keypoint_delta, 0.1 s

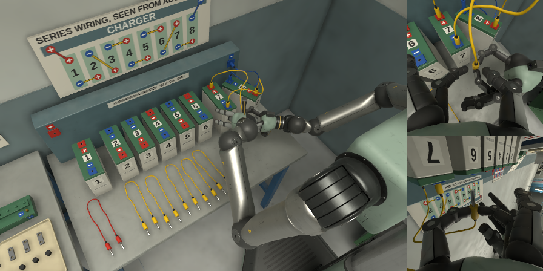R 179 973 769, -99 1 14, -14 1 -99, 9, tips 0 -15 128, 23 78 145, 0 11 130, -23 78 145. L 178 941 748, 8 65 75, 100 -1 -9, 25, tips 0 22 145, 23 -102 129, 0 -20 147, -23 -102 129. Base. Camera 1918, 2 82 57, 100 -2 0

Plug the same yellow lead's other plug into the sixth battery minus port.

R500500500499501492501501510t500508496i500500500m500486491r500500500 L501504504498499502498498502t500500500i500500500m500500500r500500500 B500500500
